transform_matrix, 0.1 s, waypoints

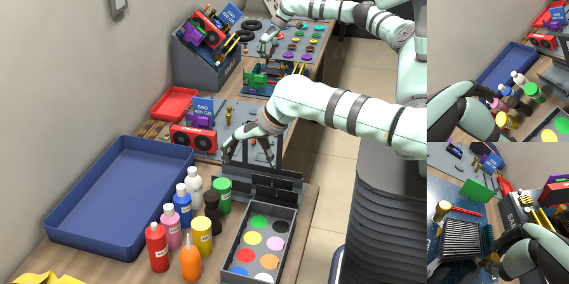R 602 -463 63, -1 -1 -100, 70 71 -1, 11, tips 12 28 104, 20 50 104, 6 52 105. L 424 406 234, -6 0 -100, -100 0 6, 81, tips 13 10 103, 18 -89 104, 3 -90 105. Base. Camera 215 1151 841, 30 -76 -58, -94 -34 -4
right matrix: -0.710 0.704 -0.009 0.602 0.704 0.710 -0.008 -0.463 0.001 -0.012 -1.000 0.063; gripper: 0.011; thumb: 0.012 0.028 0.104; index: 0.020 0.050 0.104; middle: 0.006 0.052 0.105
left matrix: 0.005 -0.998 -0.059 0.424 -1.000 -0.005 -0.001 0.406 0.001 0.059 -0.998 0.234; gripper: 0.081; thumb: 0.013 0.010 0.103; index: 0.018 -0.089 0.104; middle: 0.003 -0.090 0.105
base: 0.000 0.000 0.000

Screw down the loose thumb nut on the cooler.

right matrix: 0.080 0.997 -0.008 0.604 0.997 -0.081 -0.003 -0.461 -0.004 -0.008 -1.000 0.063; gripper: 0.000; thumb: 0.014 0.044 0.099; index: 0.019 0.045 0.103; middle: 0.005 0.046 0.102
left matrix: 0.005 -0.999 -0.053 0.424 -1.000 -0.005 -0.005 0.406 0.005 0.053 -0.999 0.234
base: 0.000 0.000 -0.001
